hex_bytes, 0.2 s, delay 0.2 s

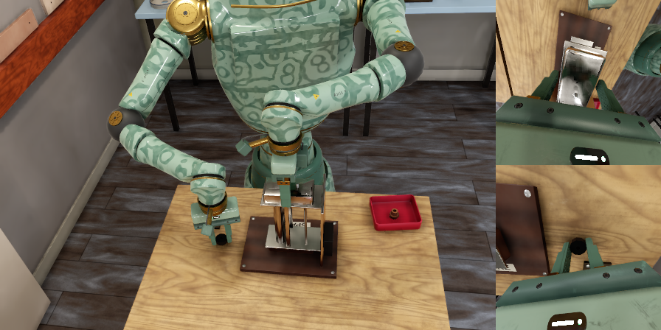R -157 938 767, 1 100 0, -99 1 -13, 28. L 17 747 740, 1 100 0, 15 0 99, 72. Camera 955, -6 67 74, 100 10 0

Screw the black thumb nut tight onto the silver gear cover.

8067DE5CF8157F3745D4A74F7F2667800800800592
